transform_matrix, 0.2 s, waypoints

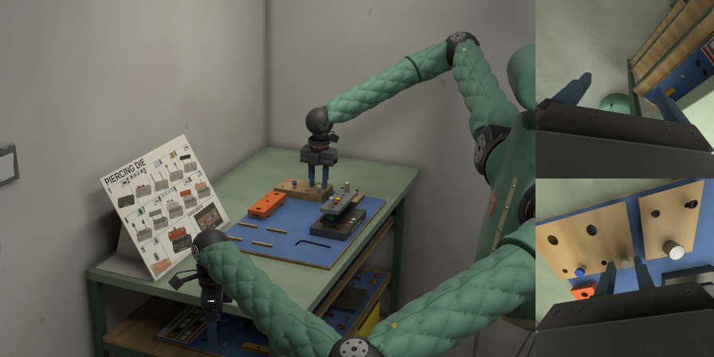R 529 -659 68, 0 0 -100, -91 42 0, 32. L 814 91 -3, 0 0 -100, 0 -100 0, 110. Base. Camera 682 1642 960, 0 -94 -35, -100 0 0
right matrix: -0.417 -0.909 -0.001 0.529 -0.909 0.417 -0.001 -0.659 0.002 0.001 -1.000 0.068; gripper: 0.032
left matrix: 1.000 0.000 -0.002 0.814 0.000 -1.000 0.002 0.091 -0.002 -0.002 -1.000 -0.003; gripper: 0.110
base: 0.000 0.000 0.000

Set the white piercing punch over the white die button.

right matrix: -0.417 -0.909 0.000 0.529 -0.909 0.417 -0.002 -0.659 0.002 -0.001 -1.000 0.066
left matrix: 1.000 0.000 -0.002 0.814 0.000 -1.000 0.001 0.091 -0.002 -0.001 -1.000 -0.003
